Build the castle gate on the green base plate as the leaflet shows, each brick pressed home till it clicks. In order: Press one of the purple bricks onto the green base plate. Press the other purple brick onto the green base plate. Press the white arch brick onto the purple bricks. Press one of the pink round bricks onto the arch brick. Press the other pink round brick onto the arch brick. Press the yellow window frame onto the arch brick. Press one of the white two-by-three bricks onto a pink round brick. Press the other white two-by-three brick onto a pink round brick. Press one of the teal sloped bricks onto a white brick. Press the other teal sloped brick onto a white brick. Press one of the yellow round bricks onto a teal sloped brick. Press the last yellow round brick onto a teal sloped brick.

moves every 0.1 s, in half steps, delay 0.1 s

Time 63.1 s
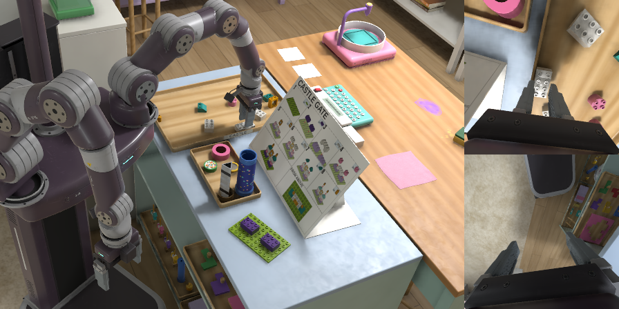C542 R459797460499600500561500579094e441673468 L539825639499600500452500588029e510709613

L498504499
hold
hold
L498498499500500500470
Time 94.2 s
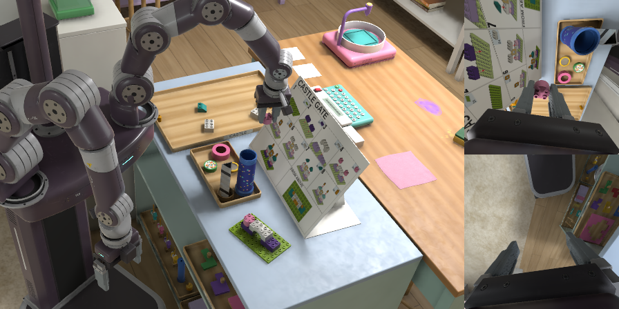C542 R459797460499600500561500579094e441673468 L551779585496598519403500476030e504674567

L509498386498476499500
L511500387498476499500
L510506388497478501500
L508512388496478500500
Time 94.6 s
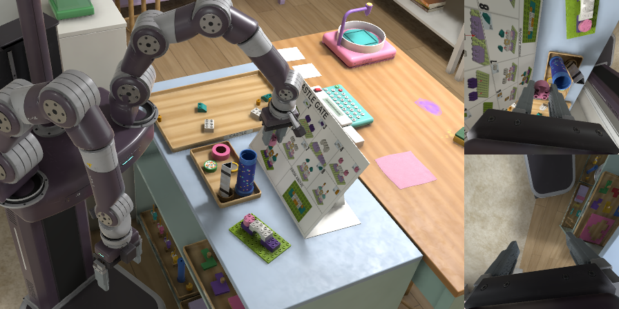C542 R459797460499600500561500579094e441673468 L554779561492598518409501459030e507677556

L508518388498478499500
L508522390498478499500
L509530392498478499500
L509540397498480499500
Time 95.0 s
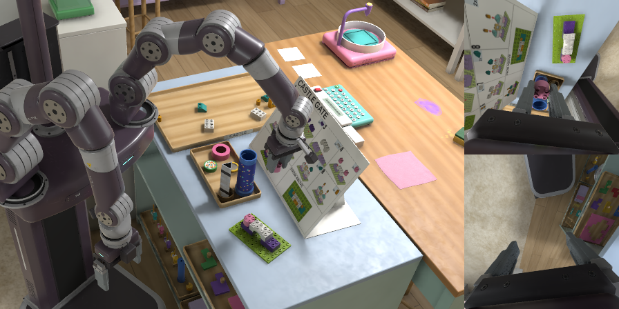C542 R459797460499600500561500579094e441673468 L556783537489598516417500445030e512684543

L507554402498482499500
L506566410497482497500
L507580426497484497500
L505590442498488499500
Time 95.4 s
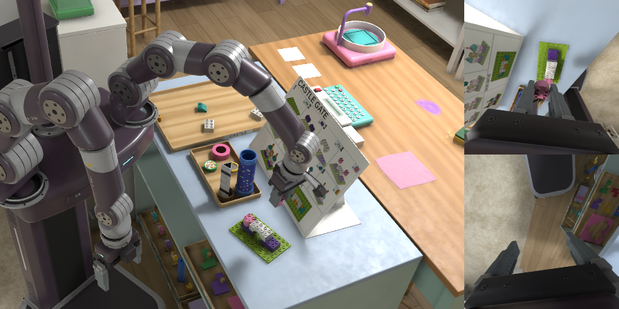C542 R459797460499600500561500579094e441673468 L558796517487598515425500434030e517698532

L502588462
L499578480499498497500
L498562493499498497500
L499544497
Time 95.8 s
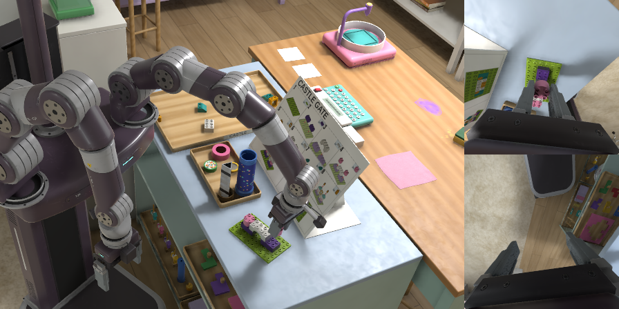C542 R459797460499600500561500579094e441673468 L558814510486598514428500430030e521713527

L498528499
L498514499
hold
L497500501
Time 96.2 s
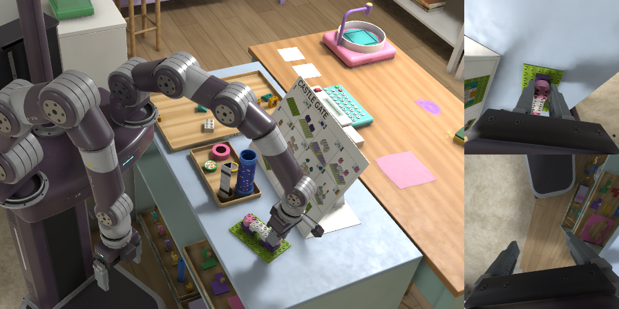C542 R459797460499600500561500579094e441673468 L558820510487598514428500430030e521716527

hold
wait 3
L499498502
L499498504
hold
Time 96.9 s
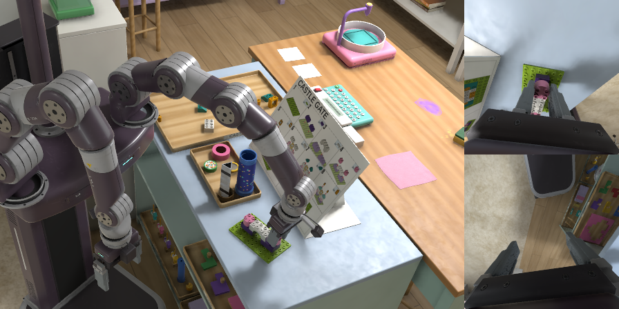C542 R459797460499600500561500579094e441673468 L558820510487598514428500430030e521716527

hold
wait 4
L497500501500498500500
L492504503500496500500
L491508507500496500500
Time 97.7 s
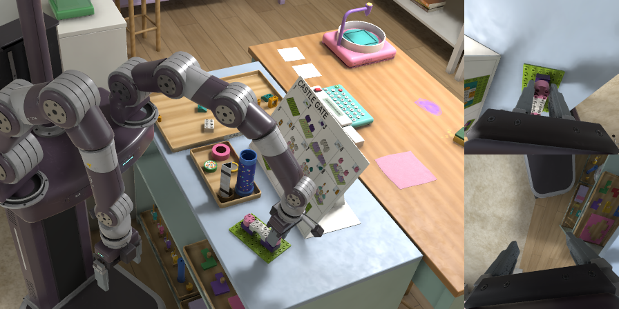C542 R459797460499600500561500579094e441673468 L558821510487598514429500429030e521716527

L493508506498496499500
L495508502
L497508501
L498510499
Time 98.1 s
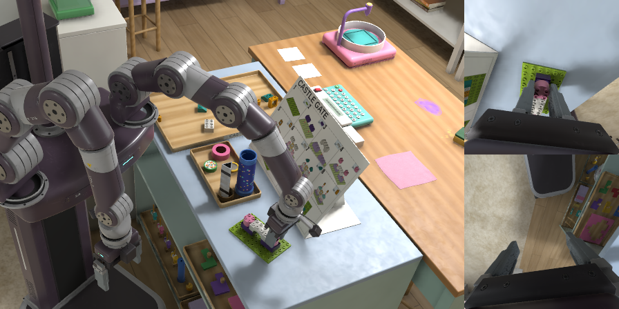C542 R459797460499600500561500579094e441673468 L557823511486598513431500428030e522717528

L498514499
L498514499
L497512501
L497514501
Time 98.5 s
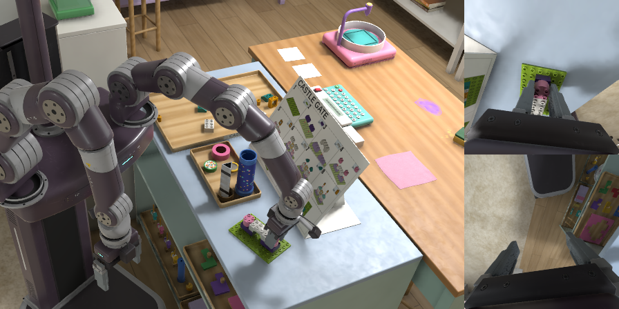C542 R459797460499600500561500579094e441673468 L557823511487598513430500428030e522718527

hold
L497516501
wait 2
L500498500500500500500
L497498501
